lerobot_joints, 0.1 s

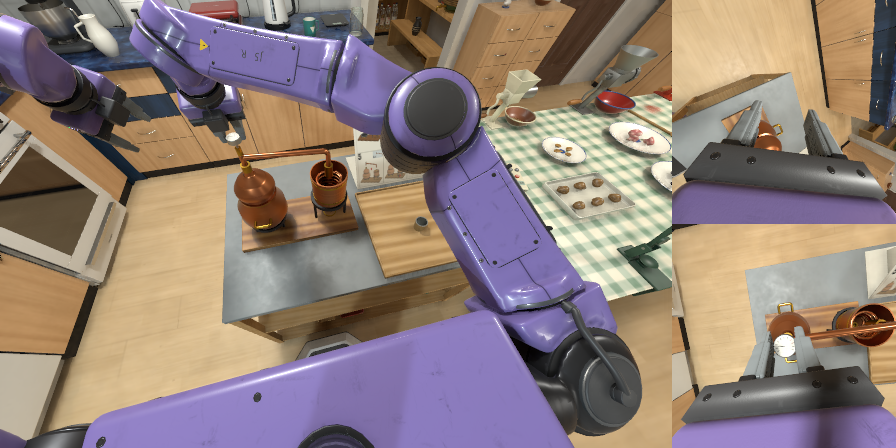R joints 119 -10 75 51 76 96 29, 597 108 1136, 41 1 -91, 3 -100 0, 30. L joints 151 40 33 91 97 66 76, 622 299 1156, 52 2 -86, 76 -47 45, 60. Torso joints 747. Base. Camera 118 -16 1449, 52 -12 -84, -23 -97 0
{"right_j1.pos": 119.3, "right_j2.pos": -10.3, "right_j3.pos": 74.6, "right_j4.pos": 51.4, "right_j5.pos": 75.6, "right_j6.pos": 95.9, "right_j7.pos": 29.2, "right_grip.pos": 32, "left_j1.pos": 151.2, "left_j2.pos": 40.1, "left_j3.pos": 32.9, "left_j4.pos": 91.4, "left_j5.pos": 97.2, "left_j6.pos": 66.4, "left_j7.pos": 75.9, "left_grip.pos": 64, "t1.pos": 746.8, "forward.pos": 0.0, "left.pos": 0.0, "turn_left.pos": 0.0}

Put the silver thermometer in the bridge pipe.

{"right_j1.pos": 118.8, "right_j2.pos": -10.1, "right_j3.pos": 74.5, "right_j4.pos": 52.0, "right_j5.pos": 75.4, "right_j6.pos": 95.4, "right_j7.pos": 29.9, "right_grip.pos": 22, "left_j1.pos": 151.2, "left_j2.pos": 40.1, "left_j3.pos": 32.9, "left_j4.pos": 91.4, "left_j5.pos": 97.2, "left_j6.pos": 66.4, "left_j7.pos": 75.9, "left_grip.pos": 64, "t1.pos": 746.9, "forward.pos": 0.0, "left.pos": 0.0, "turn_left.pos": 0.0}
